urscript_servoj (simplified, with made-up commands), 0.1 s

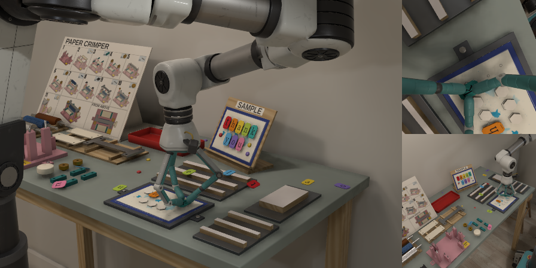R joints 78 42 -107 109 -110 72 138, 398 -132 -5, 2 -4 -100, -40 92 -5, 12, tips 0 -12 167, 10 6 168, -11 6 168. Torso joints 455. Base. Camera -518 -753 510, 81 51 -29, 53 -85 0
servoj([1.3665, 0.7403, -1.8695, 1.9062, -1.9161, 1.2540, 2.4168])
rq_move(238)
set_thumb([0.000, -0.012, 0.167])
set_index([0.010, 0.006, 0.168])
set_middle([-0.011, 0.006, 0.168])
set_torso([0.455])
set_base([0.000, 0.000, 0.0000])

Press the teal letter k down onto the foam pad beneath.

servoj([1.3592, 0.7373, -1.8717, 1.8982, -1.9223, 1.2480, 2.4155])
rq_move(247)
set_thumb([0.000, -0.009, 0.167])
set_index([0.007, 0.004, 0.167])
set_middle([-0.008, 0.004, 0.166])
set_base([0.000, 0.000, -0.0002])
